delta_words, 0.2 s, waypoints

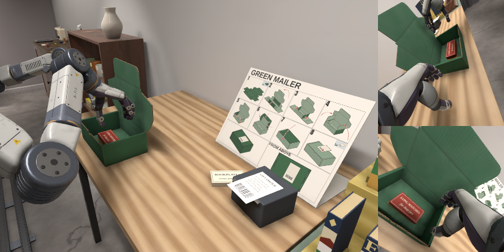R -245 354 774, 4 100 -2, 74 -2 68, 71, tips 15 4 124, 21 90 125, 4 90 125, -12 91 122, -27 89 109. L -419 404 1008, 6 100 -4, -86 7 50, 70, tips 15 -4 125, 21 -89 126, 4 -90 125, -13 -90 122, -27 -89 109. Base. Camera 1293, 0 44 90, 100 0 0

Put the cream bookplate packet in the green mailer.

R right 31 up 4 near 42 tipnear 1 ccw 5 tipright 2 open 6t500497500i500503500m500503500r500503500l499505498 L right 0 tipaway 0 close 1t500500500i500500500m500500500r500500500l499497499 B500500500
